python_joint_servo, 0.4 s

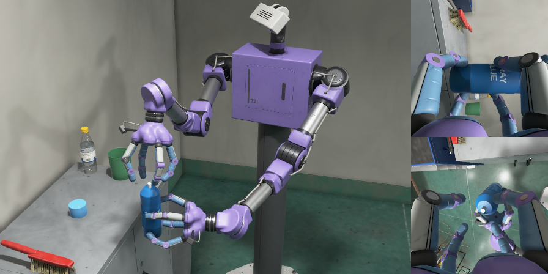R joints 66 -8 65 52 -142 -81, 807 -162 290, 36 5 -93, -74 62 -26, 87, tips 0 -54 178, 53 0 178, 0 53 178, -53 0 178. L joints 49 -13 33 -114 70 -74, 811 -155 125, 34 -94 0, 64 23 73, 85, tips 0 54 178, 51 4 177, -5 -51 177, -50 -6 177. Camera 1932 601 1089, -81 -40 -44, -44 90 -2
right.servo_j([1.159, -0.147, 1.135, 0.912, -2.482, -1.415])
right.gripper.move(0.087)
right.move_thumb(0.000, -0.054, 0.178)
right.move_index(0.053, 0.000, 0.178)
right.move_middle(0.000, 0.053, 0.178)
right.move_ring(-0.053, 0.000, 0.178)
left.servo_j([0.860, -0.225, 0.577, -1.983, 1.222, -1.293])
left.gripper.move(0.085)
left.move_thumb(0.000, 0.054, 0.178)
left.move_index(0.051, 0.004, 0.177)
left.move_middle(-0.005, -0.051, 0.177)
left.move_ring(-0.050, -0.006, 0.177)

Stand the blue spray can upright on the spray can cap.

right.servo_j([1.024, -0.151, 1.220, 0.792, -2.327, -1.536])
right.gripper.move(0.080)
right.move_thumb(0.000, -0.047, 0.179)
right.move_index(0.046, 0.000, 0.179)
right.move_middle(0.000, 0.046, 0.179)
right.move_ring(-0.047, 0.000, 0.179)
left.servo_j([0.858, -0.226, 0.582, -1.984, 1.222, -1.290])
left.gripper.move(0.070)
left.move_thumb(-0.002, 0.031, 0.170)
left.move_index(0.020, -0.018, 0.164)
left.move_middle(0.019, -0.021, 0.164)
left.move_ring(-0.021, 0.019, 0.164)
